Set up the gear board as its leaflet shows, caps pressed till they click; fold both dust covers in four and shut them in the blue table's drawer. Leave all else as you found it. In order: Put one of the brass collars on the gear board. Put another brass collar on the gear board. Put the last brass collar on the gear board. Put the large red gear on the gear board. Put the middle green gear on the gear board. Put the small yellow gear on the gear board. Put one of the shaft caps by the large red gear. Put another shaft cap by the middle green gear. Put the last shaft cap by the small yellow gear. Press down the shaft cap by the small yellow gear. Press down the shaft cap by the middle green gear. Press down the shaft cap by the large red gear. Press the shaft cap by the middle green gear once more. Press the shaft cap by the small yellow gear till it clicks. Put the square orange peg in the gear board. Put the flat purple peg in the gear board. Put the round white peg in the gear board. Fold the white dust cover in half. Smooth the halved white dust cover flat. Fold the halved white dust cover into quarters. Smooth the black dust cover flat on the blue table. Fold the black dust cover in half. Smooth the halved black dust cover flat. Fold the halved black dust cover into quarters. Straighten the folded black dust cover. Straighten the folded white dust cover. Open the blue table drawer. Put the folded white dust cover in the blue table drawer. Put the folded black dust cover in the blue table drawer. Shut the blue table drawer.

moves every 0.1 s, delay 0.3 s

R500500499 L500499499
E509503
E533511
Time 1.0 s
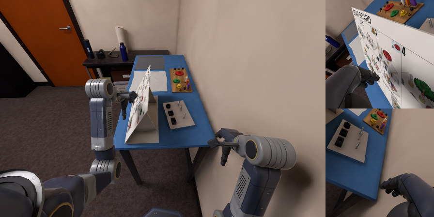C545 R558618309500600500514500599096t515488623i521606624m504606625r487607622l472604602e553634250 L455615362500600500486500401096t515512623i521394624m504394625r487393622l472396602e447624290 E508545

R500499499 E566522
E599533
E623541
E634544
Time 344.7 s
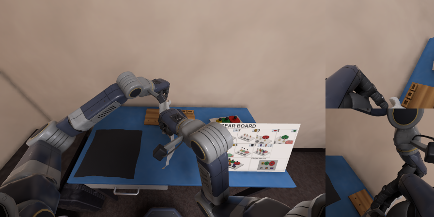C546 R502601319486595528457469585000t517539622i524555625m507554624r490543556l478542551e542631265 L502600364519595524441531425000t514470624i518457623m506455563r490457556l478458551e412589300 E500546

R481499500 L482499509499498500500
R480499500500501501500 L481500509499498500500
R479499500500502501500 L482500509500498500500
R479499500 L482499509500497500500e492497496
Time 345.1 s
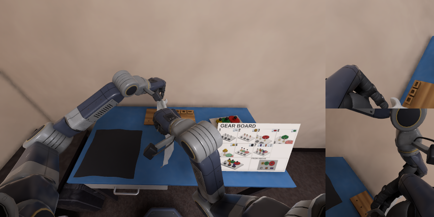C546 R495600319487595527458469585000t517540622i524555625m507554624r490543556l478542551e539630267 L496600367518595524443530424000t514470624i518457623m506455563r490457556l478458551e409589298 E500546

R479501499500501500500 L482500509500497501500
R480502499500502500500 L481501509500497501500
R480503499 L481502508500497500500
R481506498500501500500 L481504508500496500500t502481494
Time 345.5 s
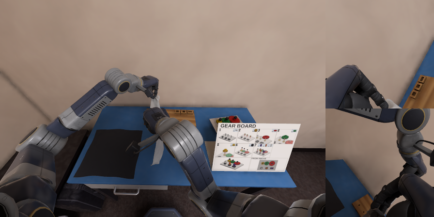C546 R486600320487595528460469586001t518540622i524556625m507554624r490543556l478542551e536628269 L488601372517596524446529421000t515470624i518458623m506455563r490457556l478458551e406589296 E500546

R487511498 L483507507499496501500
R493515497499501500500t499512496 L486510506499497501500
R501518497498500500500 L496514504499499502500
R508518497497500499500 L505518502499500502500
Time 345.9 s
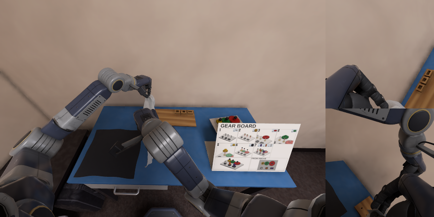C546 R478604321488595528462469587002t518539623i524557625m507555624r490543556l478542551e534628269 L479603375515596523450528418000t515471624i518458622m506455563r490457556l478458551e404590294 E500546

R512518497497500499500m499493497 L511519501498500502500e506503503
R512518496497499499500t499513495 L512518500498500502500e508502505
R513518496496499499500 L513517500499500502500e509503505
R514517497496500499500 L514517500499500501500
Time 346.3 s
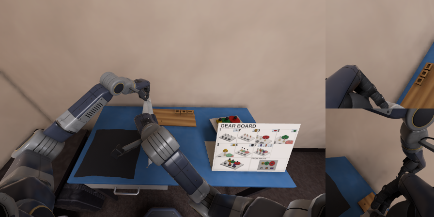C546 R480612321489596525463473589002t518539623i524557626m506555624r490543556l478542551e538631264 L480611376513597520450524416000t516471624i518458622m506455563r490457556l478458551e405592293 E500546

R515516497497500498500 L515516501499500501500
R516515497497499498500 L516515501498500502500
R516515497496499499500 L517514500
R516515497496500499500 L517514500499501501500
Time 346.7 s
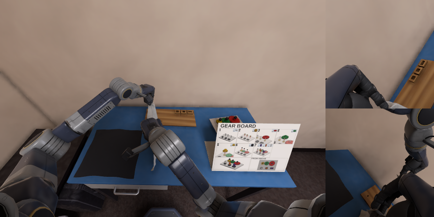C546 R485619321491597521462477590002t518539623i524557626m506555624r490543556l478542551e543633258 L485618376511598518450521416000t516471624i518458622m506455563r490457556l478458551e409594295 E500546

R517515496496500499500 L517514500499501501500
R517515496497500499500 L517514500499500502500
R516515497497499499500 L517514500499500502500
R516515497497499499500 L516514501499500501500
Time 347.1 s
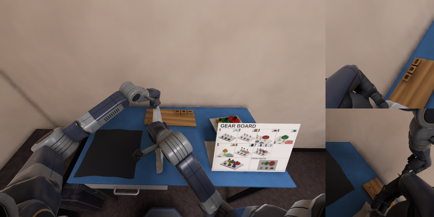C546 R492625321492598517462482591002t518539623i524557626m506555624r490543556l478542551e547635253 L492625375509599514450517415000t517471624i518458622m506455563r490457556l478458551e414596298 E500546

R516515497497500499500 L516514501499500501500e513499507
R516515497497500498500 L516515500499500501500
R515515497497500499500 L516514500499501501500
R515516497497500499500 L516515500499501501500
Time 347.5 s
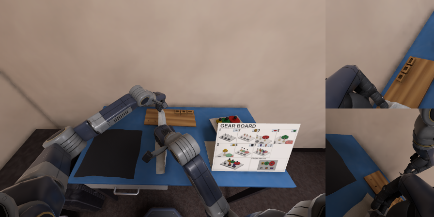C546 R498632321494599513461486591002t518539623i524557626m506555624r490543556l478542551e551636247 L499632375507599512450514415000t517471624i518458622m506455563r490457556l478458551e420596300 E500546

R516516496 L516515500499500501500
R516515496498500499500 L516514500499500501500
R516515497497500499500 L516514501499500501500
R515516497 L516514501499500501500
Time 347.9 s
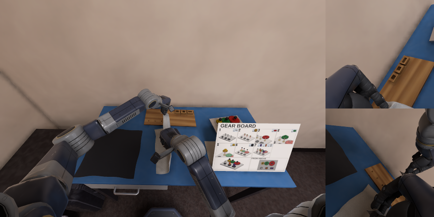C546 R505638321495599510461489591002t518539623i524557626m506555624r490543556l478542551e553636240 L506638375506599509449511414000t517471624i518458622m506455563r490457556l478458551e426597302 E500546

R516516497498499499500 L516514500499501501500
R516515497498499499500 L515514500499501501500
R515515497498500499500 L515514500500500501500
R513514496498500499500 L514512500500500501500
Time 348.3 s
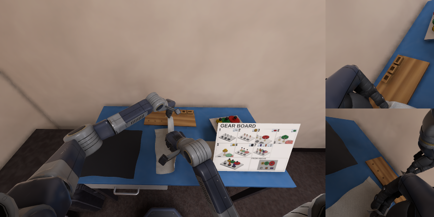C546 R511645321497600507461492592002t518539623i524557626m506555624r490543556l478542551e555636235 L513645375504600506449507414000t517471624i518458622m506455563r490457556l478458551e433598304 E500546

R510510496 L511508500
R507506497499500500500 L506504501e508496504
R503503497 L502502501500500500500
hold
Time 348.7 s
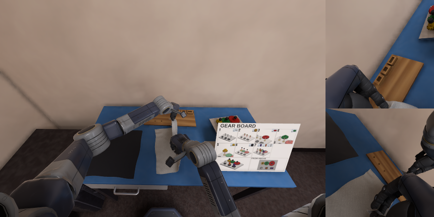C546 R517650321497600506461494592002t518539623i524557626m506555624r490543556l478542551e556635230 L519651375503600504449505414000t517471624i518458622m506455563r490457556l478458551e439599305 E500546

hold
L500498500
hold
hold
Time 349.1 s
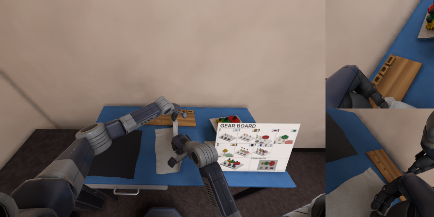C546 R518651321497600506461494592002t518539623i524557626m506555624r490543556l478542551e556635230 L519652375503600504449505414000t517471624i518458622m506455563r490457556l478458551e440598305 E500546

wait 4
R500503497498500499500 L498501501
R499507498 L497504502500501501500
R498511500497500499500 L494509503499501502500
R497515501496500498500 L493513503498501502500
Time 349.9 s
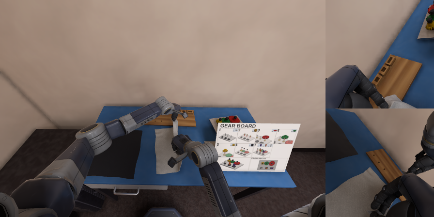C546 R518651321497600505461494592002t518539623i524557626m506555624r490543556l478542551e556635230 L519651375503600504449505414000t517471624i518458622m506455563r490457556l478458551e439598305 E500546

R495518501496500498500 L490516504
R493519501497500499500 L488516504499500501500
R491518500 L486514504500499501500
R490516500499501500500 L486512503
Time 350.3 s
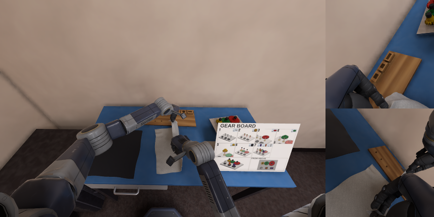C546 R517656322500600501461499592002t518539623i524557626m506555624r490543556l478542551e555636232 L517657376501600501448501414000t517471624i518458622m506455563r490457556l478458551e440599305 E500546

R488515500 L485512503501498500500
R486514500499501500500 L483512503501497500500
R486514500499502500500 L483512504501497500500
R486514500 L484512503500497500500
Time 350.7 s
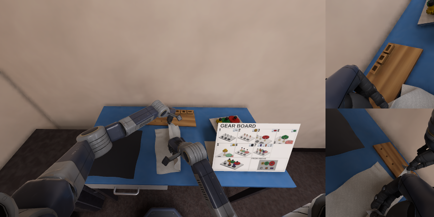C546 R513663323500600500462500592002t518539623i524557626m506555624r490543556l478542551e555636233 L511663378500600500450500414000t517471624i518458622m506455563r490457556l478458551e439602303 E500546

R486515499500502500500 L484512503500497500500
R487514499 L484512503501497500500
R486514499500501500500 L484512502501497500500e495502498
R486514500499502500500 L484512502501497501500
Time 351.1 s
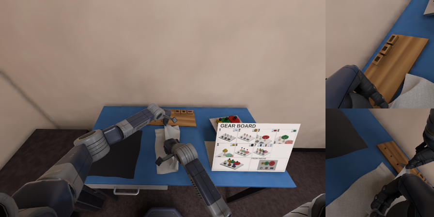C546 R507669325500600499464501593001t518539623i524557625m506555624r490543556l478542551e555636235 L504669379500600500454500411000t517471624i518458622m506455563r490457556l478458551e436604301 E500546

R487515500 L484512503501498501500
R487515499 L485513502500498500500
R488515499500501500500 L486513502500498500500
R489516499 L486514502501498500500
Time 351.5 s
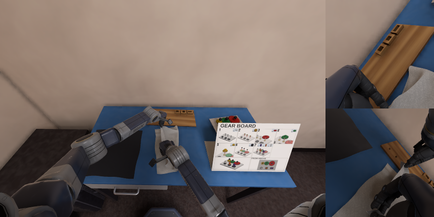C546 R500675326500600499467501594001t517539623i524557625m506555624r490543556l478542551e554636239 L497675380500600501458500409000t517471624i518458622m506455563r490457556l478458551e434606299 E500546

R489516499 L487514502501497500500
R491515498 L489513501
R494511498 L492510500501499500500
R497508498 L495506500501499500500
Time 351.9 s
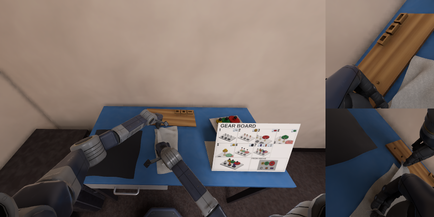C546 R495682327500600500467500595001t517539623i524557625m506555624r490543556l478542551e553636241 L491682381500600500462500408000t517471624i518458622m506455563r490457556l478458551e434608297 E500546

R499504497
Ri498490497
hold
R501501497
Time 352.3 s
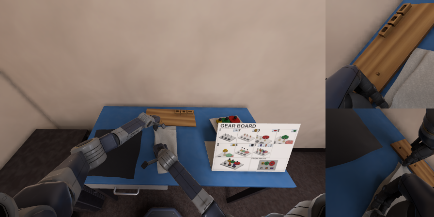C546 R493686327500600500467500595001t517539623i524557625m506555624r490543556l478542551e553636243 L488686381500600500464501407000t517471624i518458622m506455563r490457556l478458551e434609296 E500546

Ri498490496
R501502497499501500500 L500499500
R501503497499503500500 L500500500
R501504496500506499500 L500502499500499500500
R502505495501508499500 L500504498
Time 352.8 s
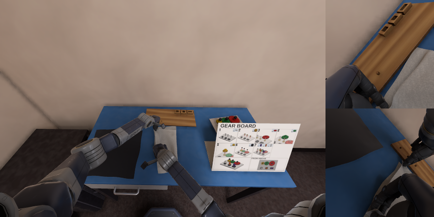C546 R492686327500600500468500595001t517539623i524556626m506555624r490543556l478542551e553636243 L488686381500600501464501407000t518471624i518458622m506455563r490457556l478458551e434609296 E500546

R502507494501510500500 L499505498500499501500
R502508494500511500500 L499506497501498501500
R502507495500511500500 L500505497
R501506495500510500500 L500505498500499500500
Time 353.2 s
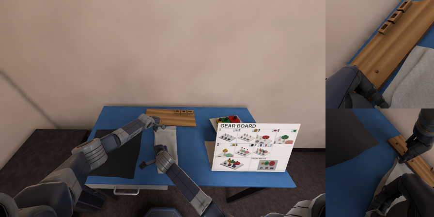C546 R493688326500600501479499598001t517539623i524556626m506555624r490543556l478542551e553636242 L488688380500600500465500406000t518471624i518458622m506455563r490457556l478458551e435610296 E500546

R501505495500507500500 L500504499
R502504496500504500500 L500502499
R502504496 L500501499
R502504496499501499500
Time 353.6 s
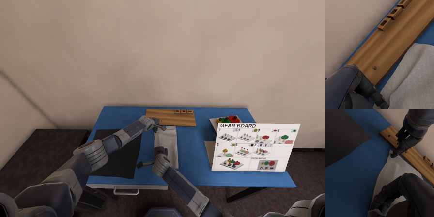C546 R492690326500600503492497600001t516539623i524555625m506555624r490543556l478542551e552636244 L488691380500600500468500405000t518472624i518459622m506455563r490457556l478458551e436610296 E500546

hold
hold
hold
Rt500508497i499496498m500498499r500500501l501499501 L500500500501500500500
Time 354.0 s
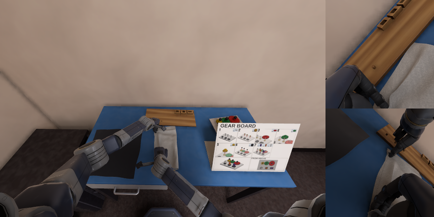C546 R493690326500600503494497600001t516539623i524555625m506555624r490543556l478542551e552636244 L487691380500600500468500405000t518472624i518459622m506455563r490457556l478458551e436610296 E500546

R502503495t499489502i500513502m500515503r500499502l500499501
R501503494t499469502i501530501m500527502r500498505l501497505
R501502494t499464501i500532500m500529501r500498508l500498505
R502502495t500469499i499522499m500530499
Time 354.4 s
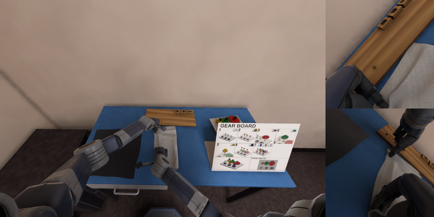C546 R493691325500600503494497600005t516538623i524559626m506558625r490543557l478541552e552636244 L487691380500600500468500405000t518471624i518459622m506455563r490457556l478458551e436611296 E500546

R502502495t500479497m500523497r500500504l500500502
R501501495t500486497i500503499m500516497r500500502l501500502
R500501496m500506499
R500500496t500507502i500501500m500495502l501500502
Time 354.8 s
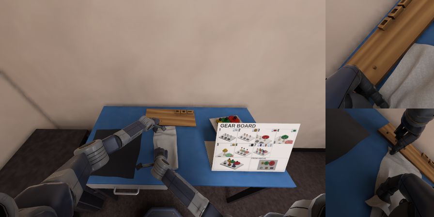C546 R493691324500600502494498600077t515501624i524591626m506595625r490540565l478539557e553636243 L487691380500600500468500405000t517470624i518458622m506455563r490457556l478458551e436610296 E500546

R501499496t500518503i500497501m500489502r500500497l500500499
R501499496t501524502i499493501m500487501l500500497
R501501496t501520500m500490500r500500497l501500497
R501501496i500495500m500494500r500500497l501501498
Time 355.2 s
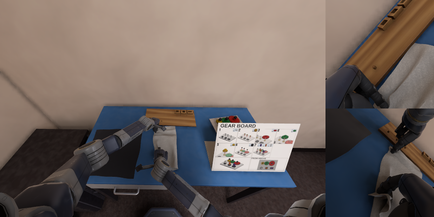C546 R493691322500600502494498600077t515501624i524591626m506595625r490540565l479539559e554636242 L487691380500600500468500405000t517470624i518458622m506455563r490457556l478458551e436610296 E500546

R501501496t500506499i500495499m500494500r500500497l501501498
R501501496i500495499m500494500r500500497l500500498
R501501496i500495500m500495500r500500497l500500498
R501501496i500496500m500495500r500501498l500501499
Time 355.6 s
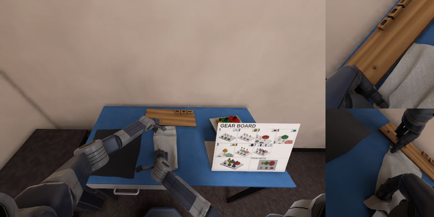C546 R493691321500600502494498600049t516520624i523583626m506585625r490540561l479540555e554636241 L487691380500600500468500405000t517469624i518458622m506455563r490457556l478458551e436610296 E500546

R501501496
R501500496r499501501l500500501
R500500495m500497500r499500503l500499502
R500501495l500499503
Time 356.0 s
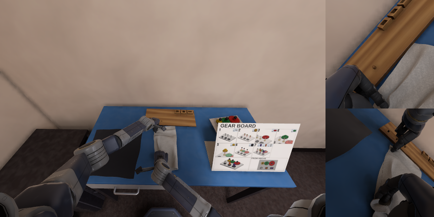C546 R493691319500600502494498600042t516522624i523578626m506580625r490541559l479541553e555636240 L487691380500600500468500405000t517470624i518458622m506455563r490457556l478458551e436610296 E500546

R501501496t500499500r500500503
R501501496l501500502
R501501495r500500502
R501501495t500498501l500500501
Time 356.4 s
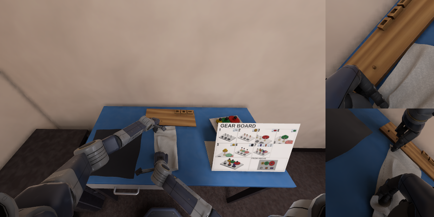C546 R493691318500600502494498600043t515521624i523578625m507580626r490541562l478540556e555636239 L487691380500600500468500405000t517470624i518458622m506455563r490457556l478458551e436610296 E500546

R501501496
R500501496t500499500l500500501
R500501497i501499500
Rr500500501
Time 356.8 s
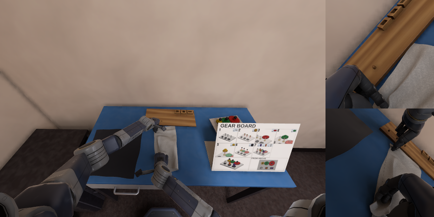C546 R493691317500600502494498600043t515520624i523578625m507579625r490541564l478540557e556636238 L487691380500600500468500405000t517469624i518458622m506455563r490457556l478458551e436611296 E500546

Ri500499500
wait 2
L500497498
R501500499 L500495496
L501495494
L502497493
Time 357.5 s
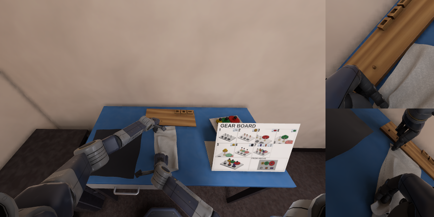C546 R493691316501600502494498600043t515520624i524577626m507579625r490541565l478540558e556636238 L487691380500600500468500405000t517469624i518458622m506455563r490457556l478458551e436611296 E500546

L501500493
R500499499499500500500 L501503493
R500498499496498501500 L502504495
R500496500493497501500 L501504498
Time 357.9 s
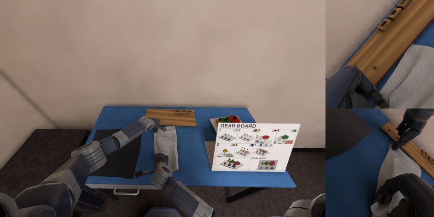C546 R494691316501600502494498600042t515520624i524577626m507578625r490541565l478540558e556636238 L488689378500600501468500405000t517469624i518458622m506455563r490457556l478458551e434612294 E500546

R500497498494498500500t500494500i500503500m500502500r500499501l500500501
R501499495t500486500i500511500m500511500
R501500491t500483500i500514500m500514500
R501499488t500488500l501499501
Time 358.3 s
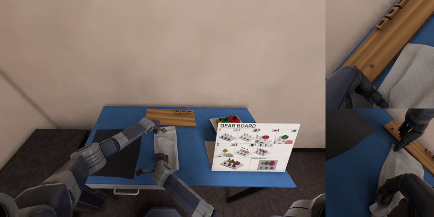C546 R493690316500600495492505600042t515519624i523577626m507577625r490541565l478540558e555636239 L488691377500600501468501405000t517469624i518458622m506455563r490457556l478458551e434612294 E500546

R501499487i500505500m500506500
R501500487m500502500
R501500487
R501500487
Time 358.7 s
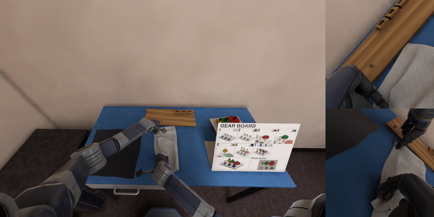C546 R494690312500600494491506599073t515503624i524591626m507591625r490540566l479539560e557636237 L488691377500600501468500405000t517469624i518458622m506455563r490457556l478458551e434612294 E500546

R501500487
R501499487m500499500
R501500487
R501500488
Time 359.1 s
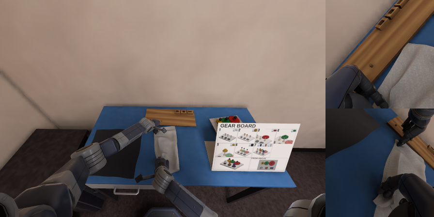C546 R494690306500600494491506599076t515501624i524592626m507593625r490540566l479539560e559636234 L488691377500600501468500405000t517469624i518458622m506455563r490457556l478458551e434612294 E500546

R501500489
R501500490
R501500493
R501500495
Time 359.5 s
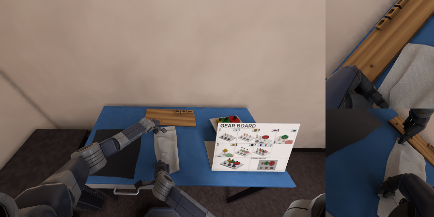C546 R495690301500600494491506599075t515501624i524592626m507592625r490540566l479539560e561635231 L488691377500600501468500405000t517469624i518458622m506455563r490457556l478458551e434612294 E500546

hold
hold
hold
R500497500
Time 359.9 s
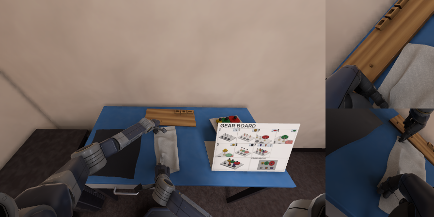C546 R495690299500600494491506599075t515501624i524592626m507592625r490540566l479539560e562635230 L488691377500600501468500405000t517469624i518458622m506455563r490457556l478458551e434612294 E500546

R500494500
R500489500
R501485500501499500500
R503483504502496500500
R505484508502494500500
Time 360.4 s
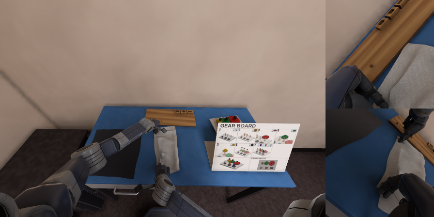C546 R495688299500600494491506599075t515501624i524592626m507592625r490540566l479539560e562635230 L488691377500600501468500405000t517469624i518458622m506455563r490457556l478458551e434612294 E500546

R505486510503492501500
R506489510503491501500
R505493508503493500500
R503497505502496500500
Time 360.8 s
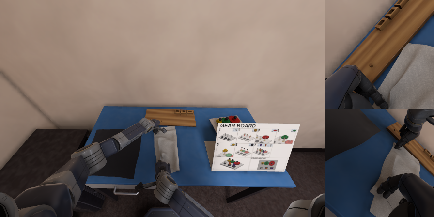C546 R496681301500600497485503599075t515501624i524592626m507592625r490540566l479539560e563634228 L488691377500600501468500405000t517469624i518458622m506455563r490457556l478458551e434612294 E500546

R502498502
hold
hold
hold
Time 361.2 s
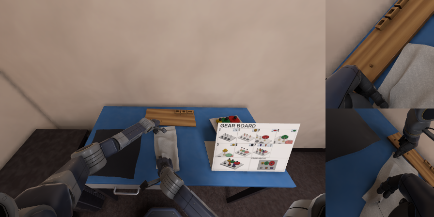C546 R498679305500600500476500597075t515501624i524592626m507592625r490540566l479539560e563634226 L488691377500600501468500405000t517469624i518458622m506455563r490457556l478458551e434612294 E500546

hold
hold
R499501499
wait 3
R500500501501500500500t500510500i500493500m500492500
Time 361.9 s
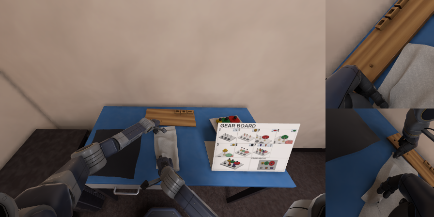C546 R498679305500600500476500597075t515501624i524592626m507592625r490540566l479539560e563634226 L488691377500600501468500405000t517469624i518458622m506455563r490457556l478458551e434612294 E500546

R499501502502500500500t500513500i500489500m500488500
R498502503503501501500t500513500i500490500m500488500
R497503504505501501500t500511500i500489500m500488500
R497504506506501501500t500510500i500488500m500489500
R495505508508502502500i500494500m500495500
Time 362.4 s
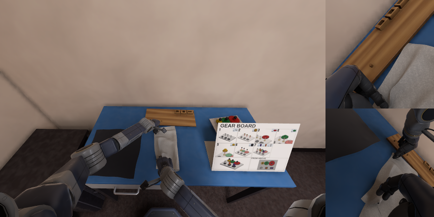C546 R497679306500600502476498597056t515512624i524583626m507582625r490540566l479539560e563634227 L488691377500600501468500405000t517469624i518458622m506455563r490457556l478458551e434612294 E500546

R494506509509502502500t500502500i500495500m500497500
R494506509509502502500t500498500
R494506509509502502500t500504499i500495499m500496499l500500499
R494506509510502502500t500502500i500500499m500499500l500501500
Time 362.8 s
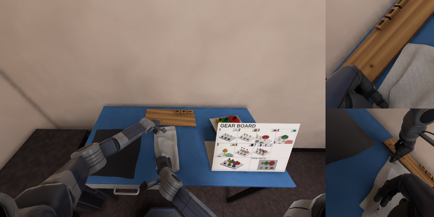C546 R495681309498599512479487597034t515522624i524572626m507571625r490540566l479539560e563634227 L488691377500600501468500405000t517469624i518458622m506455563r490457556l478458551e434612294 E500546

R495506509509502502500t500503500i500499500m500498500
R495506508508502501500t500500501i500502500m500501500
R496505507507502501500
R497504505506501501500i500501500l500499500
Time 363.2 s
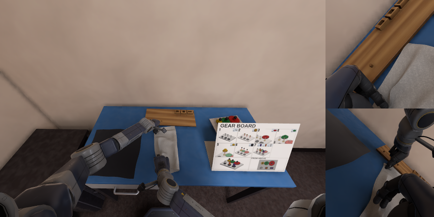C546 R493684314495596526482473595029t515524624i524569625m507569625r490540566l479539559e563634228 L488691377500600501468500405000t517469624i518458622m506455563r490457556l478458551e434612294 E500546

R498502503504500501500
R498501501503500501500
hold
hold
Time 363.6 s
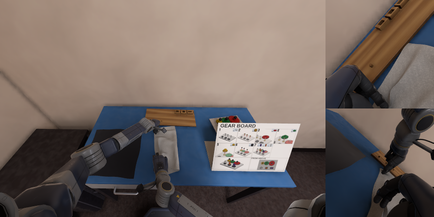C546 R491686318494593535485464592030t515524625i524570625m507570625r490540566l479539560e562635230 L488691377500600501468500405000t517469624i518458622m506455563r490457556l478458551e434612294 E500546

R501500500
hold
hold
hold
R498503499 L500498499
